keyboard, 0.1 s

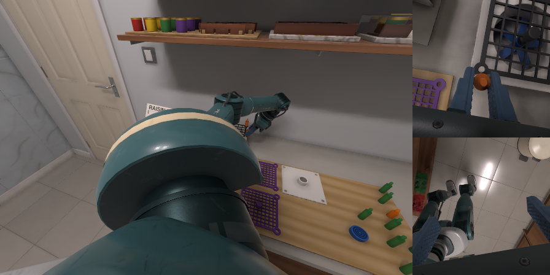R 317 112 -326, 0 100 0, 22 0 -98, 110. L 209 466 635, -46 87 16, 34 0 94, 18. Base. Head 77 38. Camera 590, 0 62 79, 100 0 0

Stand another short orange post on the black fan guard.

L> a4 w2 x18
